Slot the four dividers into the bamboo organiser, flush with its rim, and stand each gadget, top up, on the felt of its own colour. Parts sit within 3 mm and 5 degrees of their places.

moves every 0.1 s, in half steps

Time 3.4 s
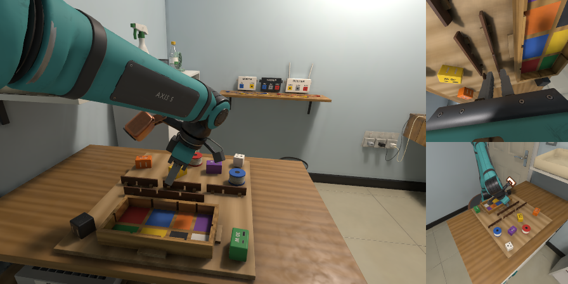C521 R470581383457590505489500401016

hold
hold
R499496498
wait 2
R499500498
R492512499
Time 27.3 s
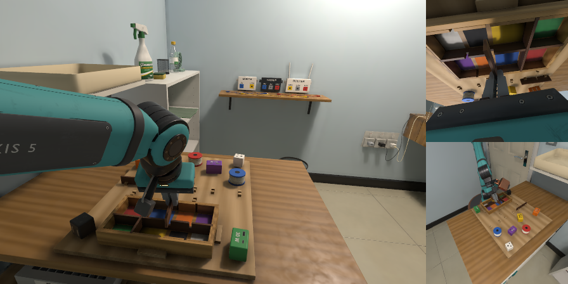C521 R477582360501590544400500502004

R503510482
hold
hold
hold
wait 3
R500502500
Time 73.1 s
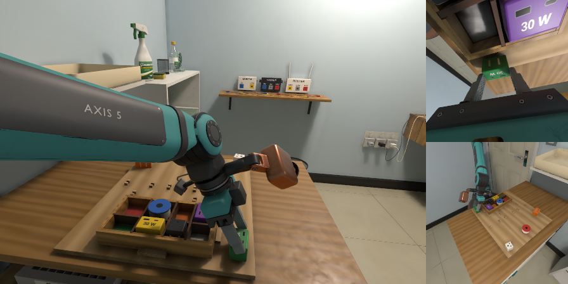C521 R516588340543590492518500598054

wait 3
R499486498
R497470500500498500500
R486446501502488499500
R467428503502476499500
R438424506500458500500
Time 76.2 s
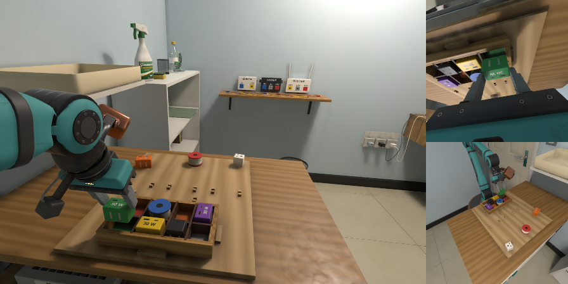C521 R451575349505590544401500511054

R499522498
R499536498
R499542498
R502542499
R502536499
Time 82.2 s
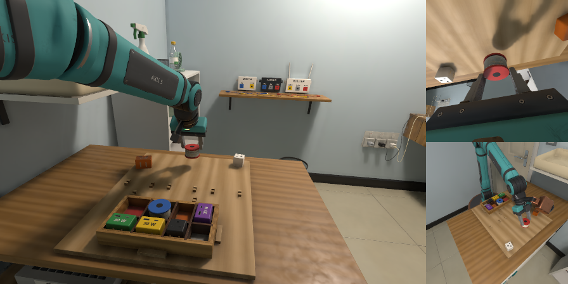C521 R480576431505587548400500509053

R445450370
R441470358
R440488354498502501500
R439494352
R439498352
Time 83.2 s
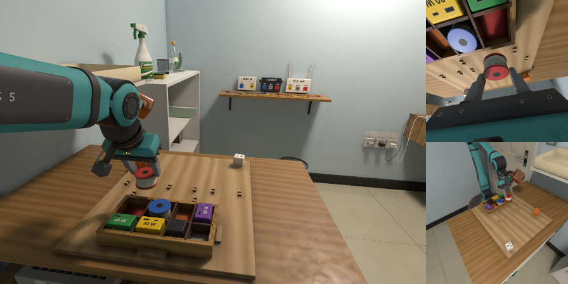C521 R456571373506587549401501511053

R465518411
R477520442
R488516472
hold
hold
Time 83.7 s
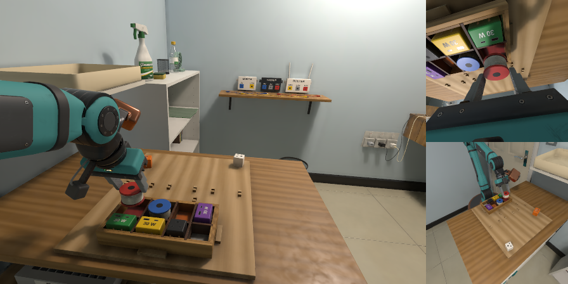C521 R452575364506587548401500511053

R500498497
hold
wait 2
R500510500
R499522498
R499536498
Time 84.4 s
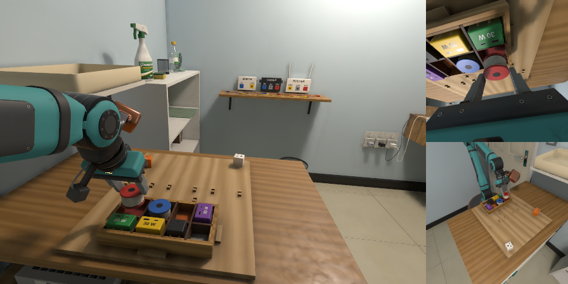C521 R452577364506587548401500511053

R500544497
R500542497
R502536499
R499524498
R500514500
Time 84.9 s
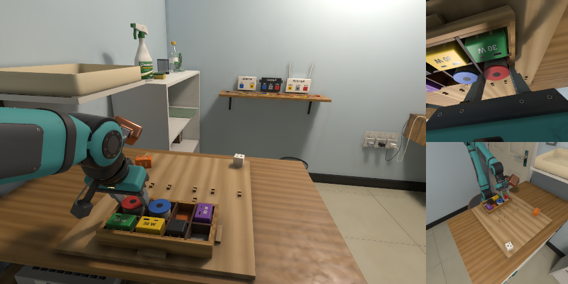C521 R453585363506587548401500511053

R499506498
R500502497500500500503
hold
hold
hold
R500476500
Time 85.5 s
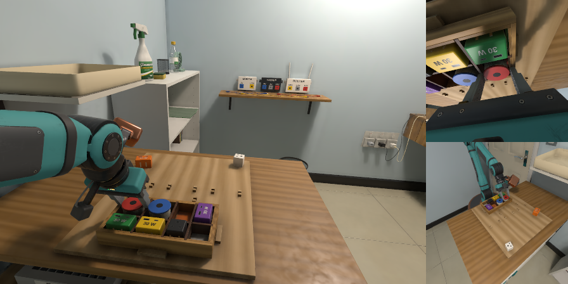C521 R453586363506587548401500511056

R502454503
R514448514
R533456532500502500497
R561472561500504500500
R587482587500508500500
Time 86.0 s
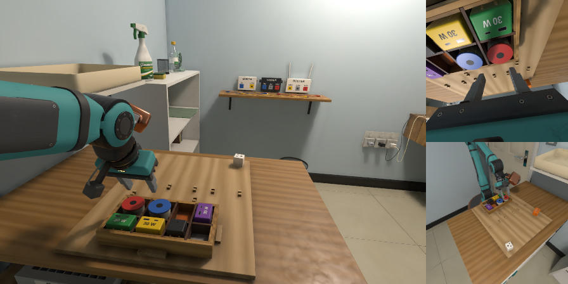C521 R459577370506587548401500512053

R606490607502508499500
R615496616502510499500
R620498619502510499500
R620498619502510499500
R620498619502510499500
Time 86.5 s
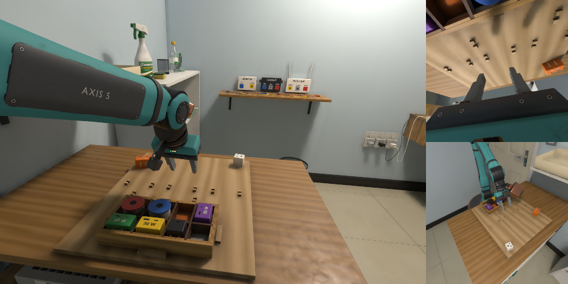C521 R482577394509587548402500519053

R620498619502510499500
R620498619502508499500
R620498619502508499500
R620498619502510499500
R616500617502510499500
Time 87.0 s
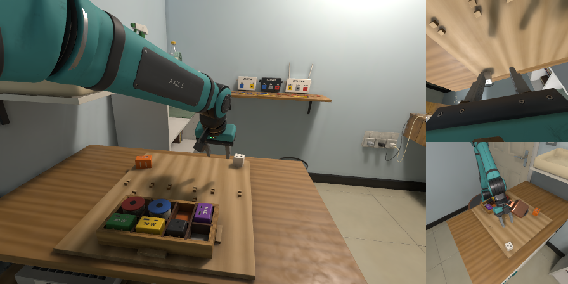C521 R507577419512587547403500525053

R608508611502510499500
R596516598
R569524570502506499500
R542528543
R519520518
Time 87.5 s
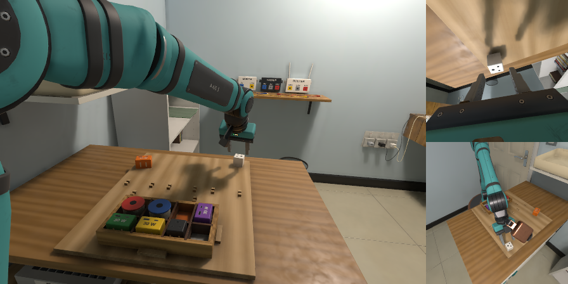C521 R523581435514587547404500530053

hold
R500502500502500499500
hold
R497498500
hold
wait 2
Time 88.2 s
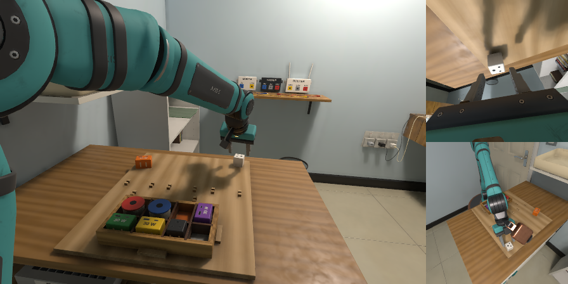C521 R524582436515587547404500530053

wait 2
R498504504
R499512508500502500500
R500522513
R503524513
R503518510
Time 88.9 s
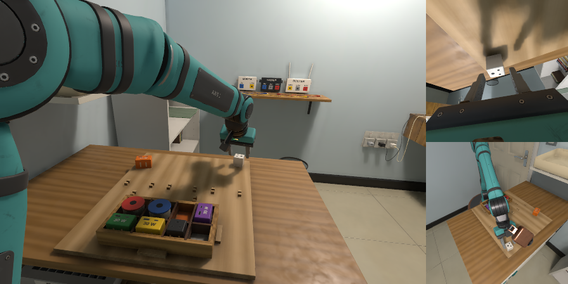C521 R524586438515587547405500530053

R502510506
R500504503
hold
hold
R499498498500500500481
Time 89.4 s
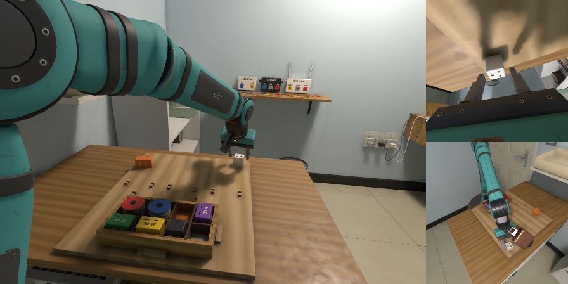C521 R524588439515587547405500530053

hold
hold
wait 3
R498482497
R498464494
R491434476
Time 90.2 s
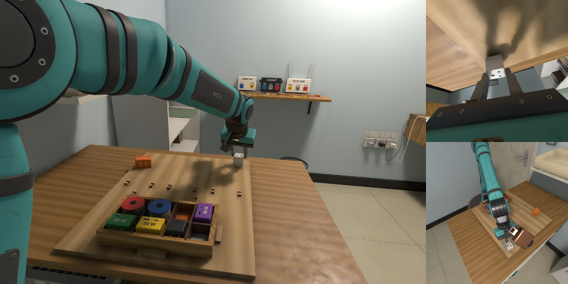C521 R524586439515587547405500530036

R483414452502498499500
R471414416502494499500
R461426383502492499500
R452452359500492500500
R449472349500492500500
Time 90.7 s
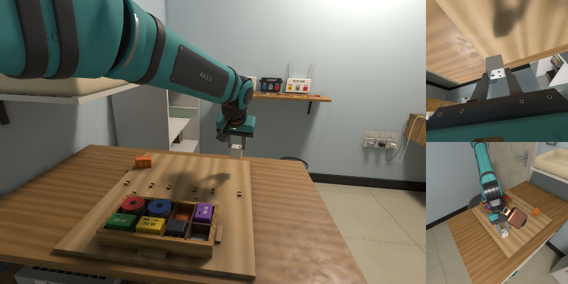C521 R519571422514587548404500527036

R448488345498490501500
R448496342498490501500
R447498340498490501500
R447498340500490500500
R445498342499490498500
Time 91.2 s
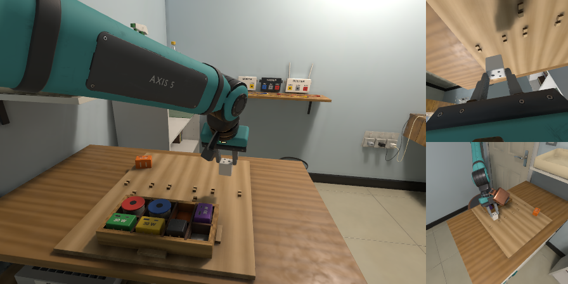C521 R509570390510587549402500520036

R448498342499490498500
R448498342497492500500
R451500345498492501500
R451504355498492501500
R457510368498492501500
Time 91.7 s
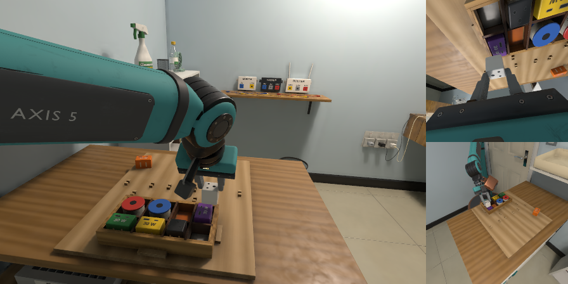C521 R498570358507587550401500514036

R468518402
R479522435498496501500
R489518467
hold
hold
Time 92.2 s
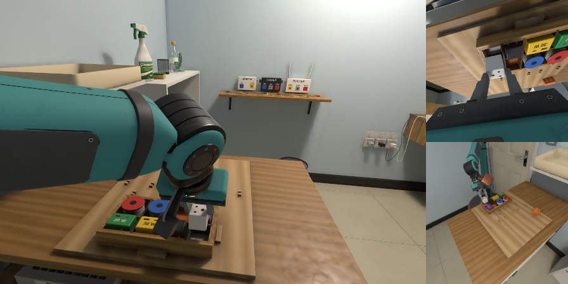C521 R494574344505587550401500511036

hold
hold
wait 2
R503500498
hold
hold
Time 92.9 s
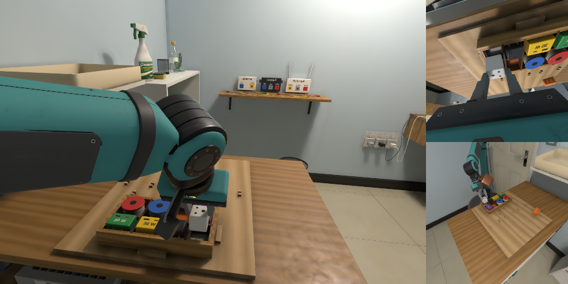C521 R494574344505587549401500511036

hold
hold
R500510500
R500522500
R500538500
R499544498
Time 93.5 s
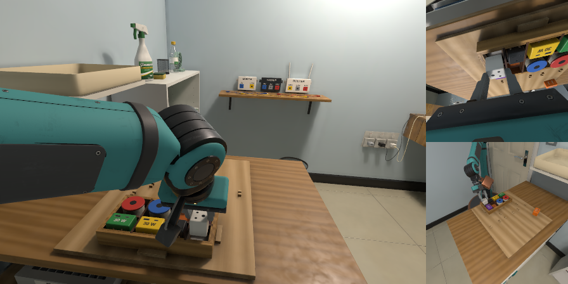C521 R494578345505587549401500511036

R499544498
R499538498
R500524497
R500516497
hold
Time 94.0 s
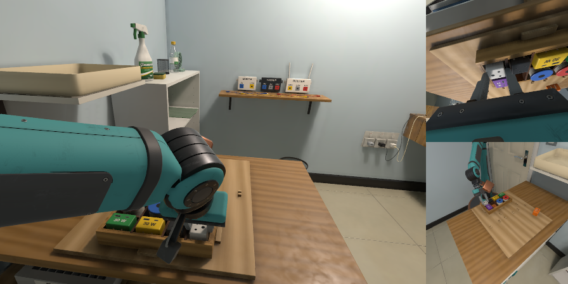C521 R494585344505587549401500511036

R500502500500500500503
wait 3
R500498497
hold
hold
R499474498
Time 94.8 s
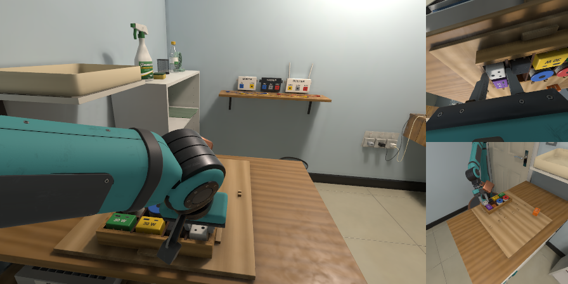C521 R494585344505587549401500511039

R498454501
R492448512497506500500
R482460525490512500509
R468474546484522502500
R456482563478528505500
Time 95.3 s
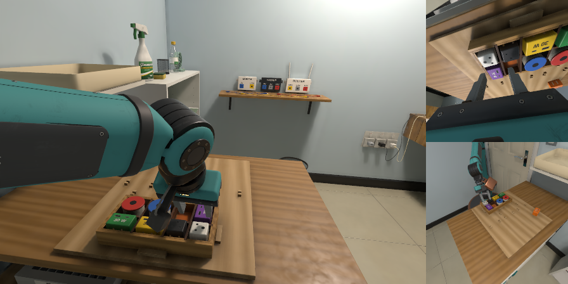C521 R491577349508590543402500519048

R445488579475534507500
R439492590472538510500
R432494600470544511500
R425496611468548515500
R418498619467552519500
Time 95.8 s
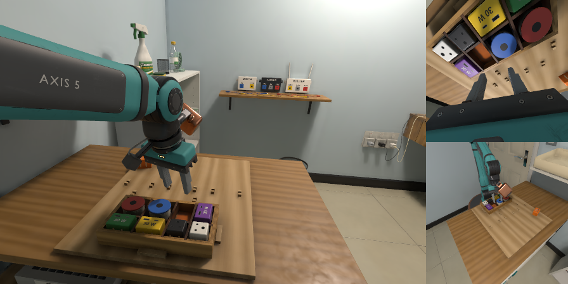C521 R478576369511597520411500546048

R413500625465556523500
R410500628466558527500
R410498631468558531500
R410498631471558534500
R408498632473558537500
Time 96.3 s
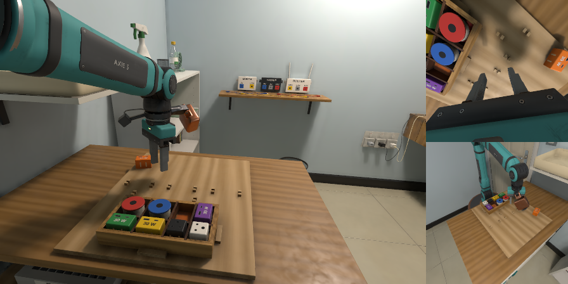C521 R459576396494600495437500578048

R408498632476558540500
R408500632478558543500
R411502629482556542500
R423512615487552538500
R437520594491542533500
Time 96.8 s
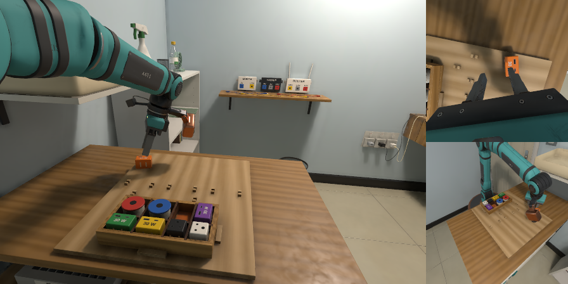C521 R441578422465593489472501596048

R457528562496530524500
R475528536500518516500
R490520516
hold
hold
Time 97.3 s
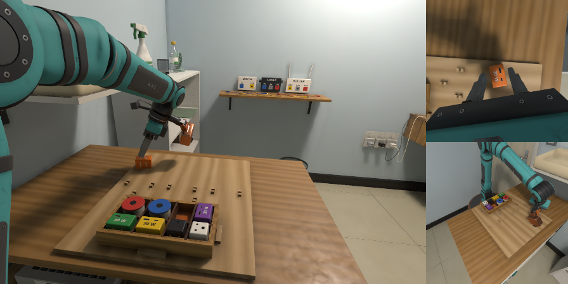C521 R437582429456589492482500598048

hold
R499498498500500500500
R499506498
R499514496
R499522496
R499524496
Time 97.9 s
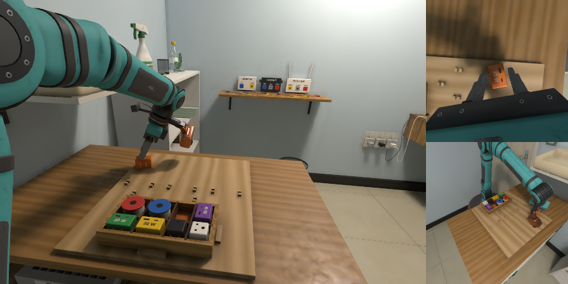C521 R437585428456589492482500598048

R499520498
R499514498
hold
hold
hold
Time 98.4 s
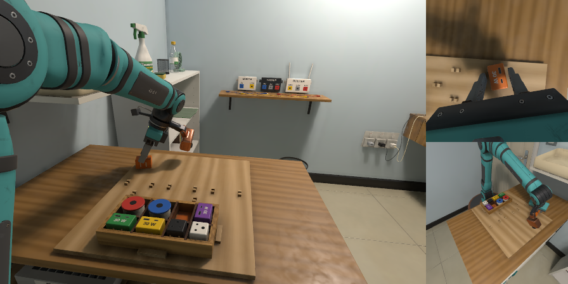C521 R436588428456589492482500598048

R502498499500500500486
hold
hold
R499498498
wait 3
R500484497
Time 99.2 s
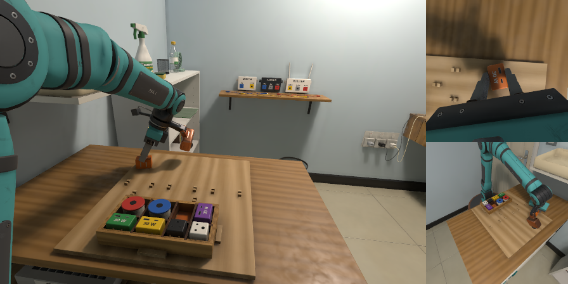C521 R437588428456589492482500598036

R501466494500498500500
R511438481500490500500
R523418461500480500500
R545416428500464500500
R567428398500450500500
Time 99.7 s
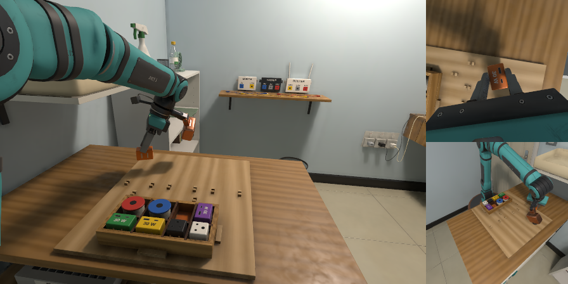C521 R441575421457589486470500595036

R581452374500436500500
R590470362500430500500
R592486355500426500500
R593494354498424501500
R595496353497424500500
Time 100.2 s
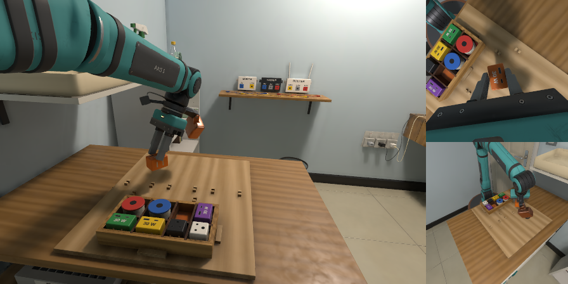C521 R460570394468589468428499569036

R595498353499424498500
R593498354499426498500
R590500359499428498500
R581506374499434498500
R568512392499444498500
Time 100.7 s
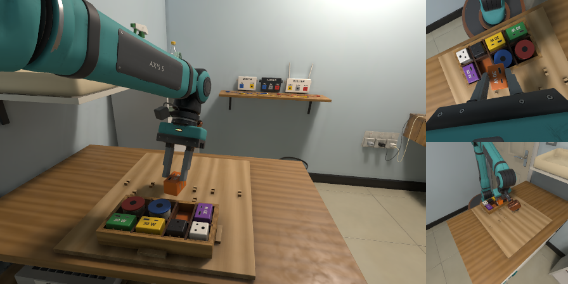C521 R478571366488589457403499526036

R549518423499460498500
R530520451499474498500
R514516476
hold
hold
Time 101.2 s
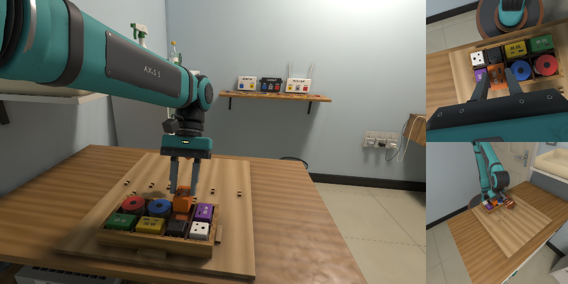C521 R483574358495589455401500511036

R500500497
hold
hold
R499508498
R498522497
R498536497
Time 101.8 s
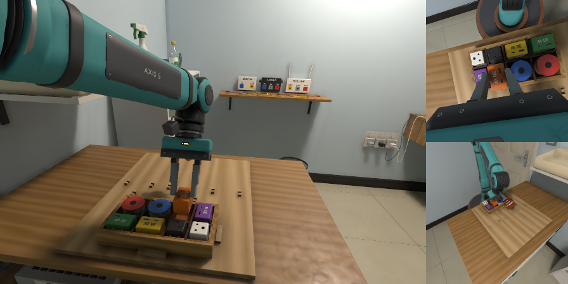C521 R484576358495589455401500511036

R498544497
R499542498
R499538498
R499526498
R499516498
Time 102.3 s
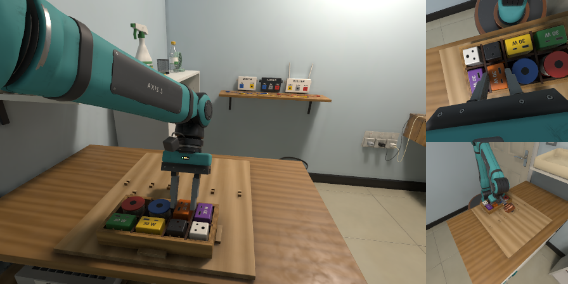C521 R483584357495589455401500511036

hold
R499502498500500500503
hold
hold
hold
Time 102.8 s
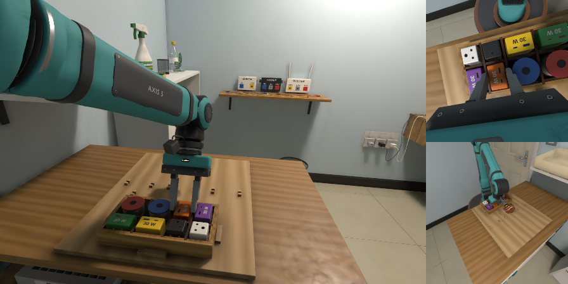C521 R483586357495589455401500511039

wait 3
R500474497
R500450497503500500500
R498432494507500499500
R494428489514500499520
R491432482526500497500
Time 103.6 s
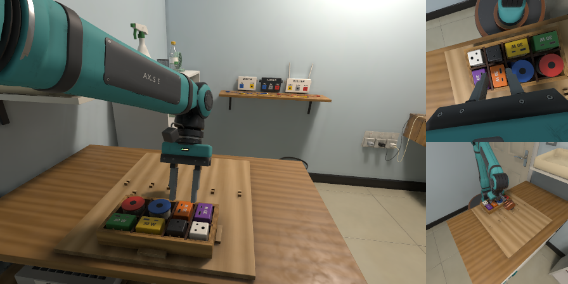C521 R483577357495590458401500511039

R487438477535500495500
R486450473543500494500
R485460471546500494500
R485468471546500494500
R485472471546500494500
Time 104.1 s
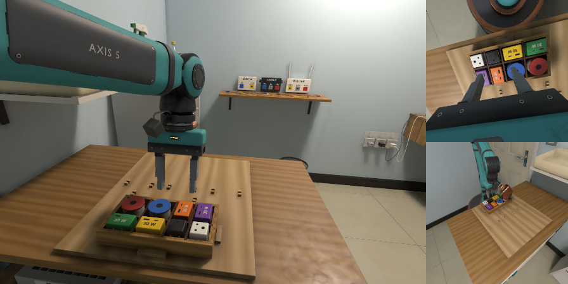C521 R481567352498599485401500511059

R485476471546500494500
R485478471546500494500
R486480470546500494500
R486482470546500494500
R486484470547500495500
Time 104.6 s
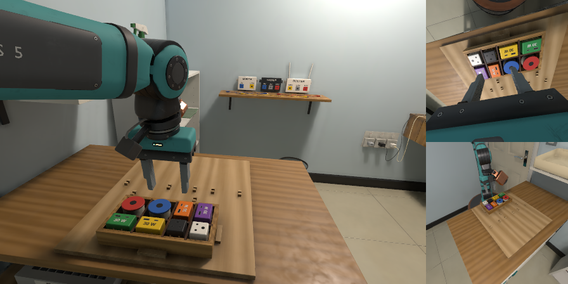C521 R478563346502598518401500511059

R486484473546500494500
R489486476539500494500
R491490482529500495500
R496494488519500498500
hold
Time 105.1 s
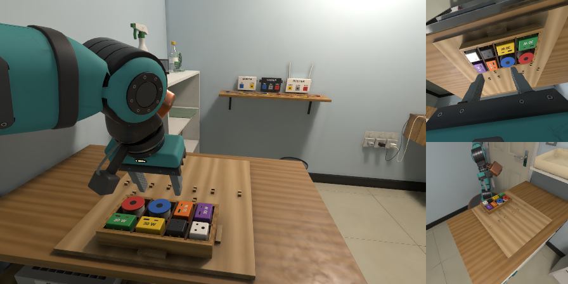C521 R476561342505591542401500511059

hold
hold
hold
hold
hold
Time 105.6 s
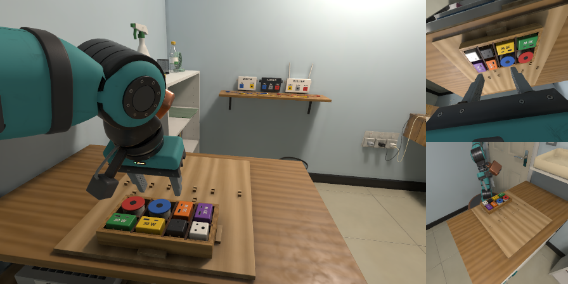C521 R476561342505590544401500511059

hold
hold
hold
hold
hold
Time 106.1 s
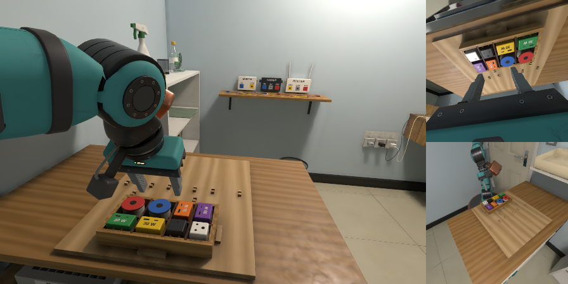C521 R476561342505590544401500511059

done
